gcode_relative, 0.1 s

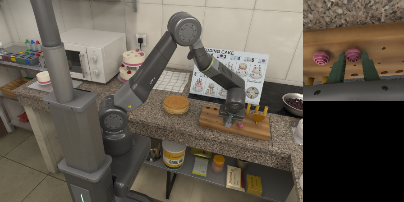R 387 -466 52, 50 1 -87, 0 100 1, 27. Base. Camera -577 -417 743, 78 30 -54, 35 -94 -1

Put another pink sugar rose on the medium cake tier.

G91 G1 X-0.1 Y0.1 Z7.8 A0.0 B0.0 C0.0 S21.5
